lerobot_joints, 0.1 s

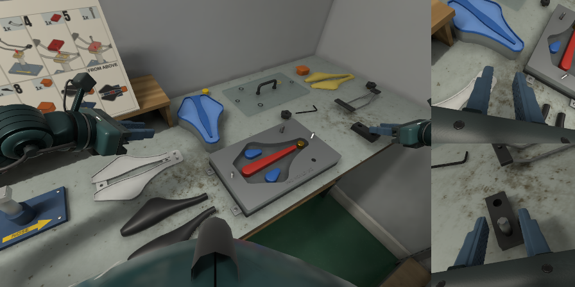R joints 38 57 -33 49 -67 44 -63, 606 -538 871, 77 28 -57, 34 -94 -1, 38. L joints 25 60 -27 133 -123 55 16, 451 163 1009, 62 -53 -57, -65 -76 1, 25. Torso joints 403. Base. Head 0 47. Camera 109 0 1331, 68 0 -73, 0 -100 0
{"right_j1.pos": 38.4, "right_j2.pos": 56.7, "right_j3.pos": -33.2, "right_j4.pos": 48.6, "right_j5.pos": -67.3, "right_j6.pos": 44.3, "right_j7.pos": -63.5, "right_grip.pos": 34, "left_j1.pos": 25.2, "left_j2.pos": 59.7, "left_j3.pos": -27.4, "left_j4.pos": 133.2, "left_j5.pos": -122.9, "left_j6.pos": 55.1, "left_j7.pos": 15.5, "left_grip.pos": 23, "t1.pos": 403.0, "forward.pos": 0.0, "left.pos": 0.0, "turn_left.pos": 0.0, "pan.pos": -0.1, "tilt.pos": 47.0}

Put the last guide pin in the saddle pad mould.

{"right_j1.pos": 38.5, "right_j2.pos": 56.7, "right_j3.pos": -33.2, "right_j4.pos": 48.4, "right_j5.pos": -67.3, "right_j6.pos": 44.3, "right_j7.pos": -63.6, "right_grip.pos": 34, "left_j1.pos": 25.2, "left_j2.pos": 59.7, "left_j3.pos": -27.4, "left_j4.pos": 133.1, "left_j5.pos": -122.9, "left_j6.pos": 55.1, "left_j7.pos": 15.5, "left_grip.pos": 23, "t1.pos": 403.1, "forward.pos": 0.0, "left.pos": -0.1, "turn_left.pos": 0.0, "pan.pos": -0.1, "tilt.pos": 47.0}
